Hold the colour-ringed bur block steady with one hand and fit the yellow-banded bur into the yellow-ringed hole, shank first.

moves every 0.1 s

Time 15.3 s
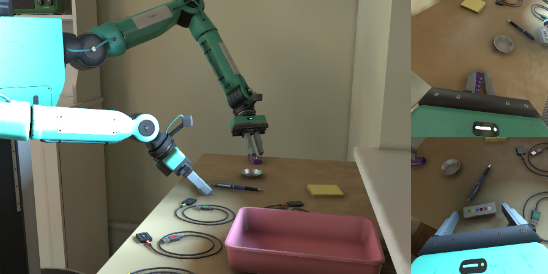C513 R491598529566573518527500404104e368543487 L533594593519572433404500473016e478480666

R498502500 L499502500
R499501500
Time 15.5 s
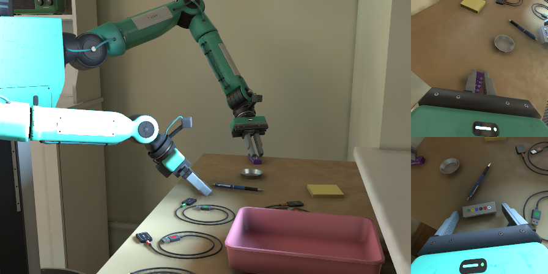C513 R491598529566573518527500404104e368543487 L533595593519572433404500473016e478481666

L499499501
hold
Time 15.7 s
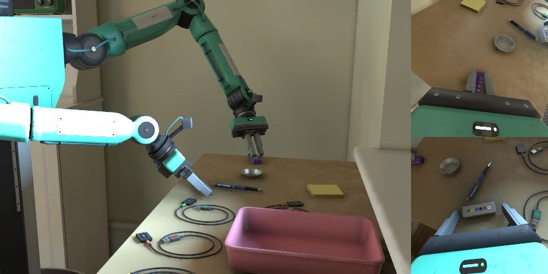C513 R491598529566573518527500404104e368543487 L533595593519572433404500473016e478481666

R498498500500500500460
R498498500500500500460
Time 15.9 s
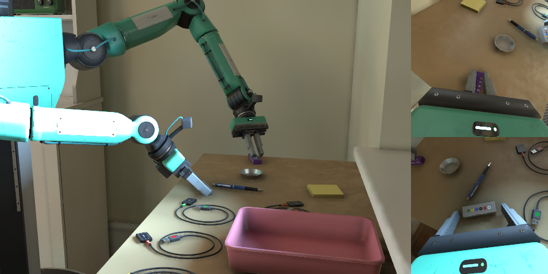C513 R491598529566573518527500404090e368543487 L533595593519572433404500473016e478481666

R499499500500500500460
R499499501500500500460
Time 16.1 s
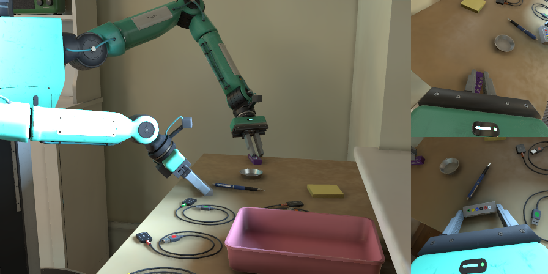C513 R491598529566573519527500404079e368543487 L533595593519572433404500473016e478481666

R499499501500500500490
R499499501500500500490
R499499500500500500490
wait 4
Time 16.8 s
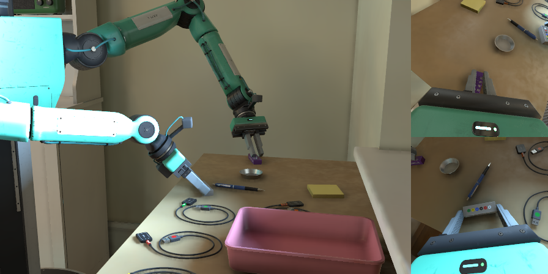C513 R491598529566573519527500404079e368543487 L533595593519572433404500473016e478481666

L498499500500500500484
hold
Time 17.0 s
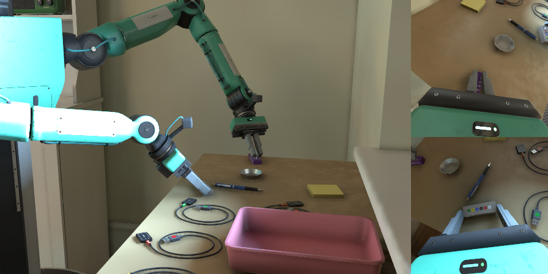C513 R491598529566573519527500404079e368543487 L533595593519572433404500473011e478481666

hold
hold
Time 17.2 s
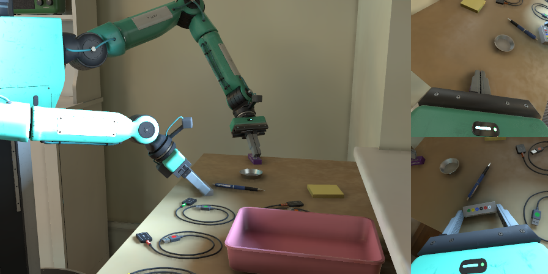C513 R491598529566573519527500404079e368543487 L533595593519572433404500473001e478481666

hold
L499497500
L499495500
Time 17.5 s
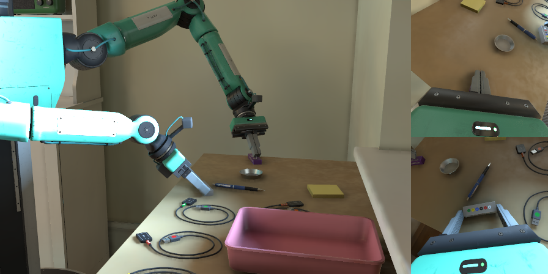C513 R491598529566573519527500404079e368543487 L533595593519572433404500473001e478481666

L499493501
L499491501
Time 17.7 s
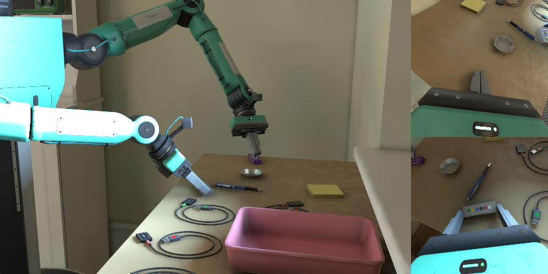C513 R491598529566573519527500404079e368543487 L533594593519572433404500473001e478480666

L499490500
L498489500
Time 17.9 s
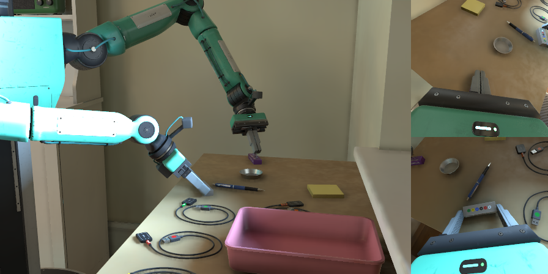C513 R491598529566573519527500404079e368543487 L533592593519572433404500473001e477478666

L498490500
L499492500
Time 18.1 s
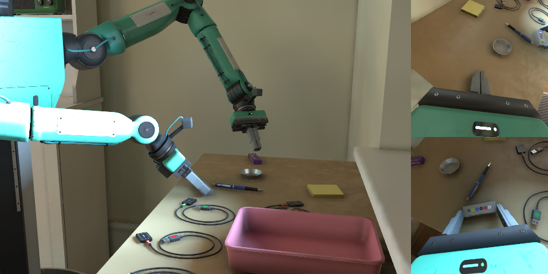C513 R491598529566573519527500404079e368543487 L533590593519572433404500473001e477476665

L499495500
hold
